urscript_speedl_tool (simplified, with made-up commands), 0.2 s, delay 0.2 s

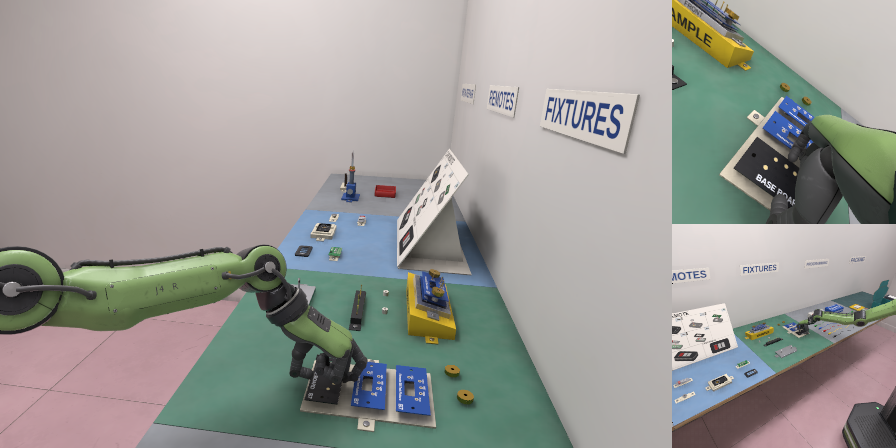R 2 464 597, 0 100 -1, 100 0 -10, 27, tips 16 18 107, 16 77 108, 6 44 67, -10 40 59. Base. Camera 475, 1 31 95, 100 -4 0

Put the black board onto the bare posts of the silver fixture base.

speedl(in_tool([-0.043, -0.047, -0.128, 0.05, 0.00, 0.37]), a=5)
rq_move(222)
set_thumb([0.000, 0.000, 0.000])
set_index([0.000, 0.000, 0.000])
set_middle([0.005, 0.000, -0.007])
set_ring([0.000, 0.000, 0.000])
set_base([0.000, 0.000, 0.00])
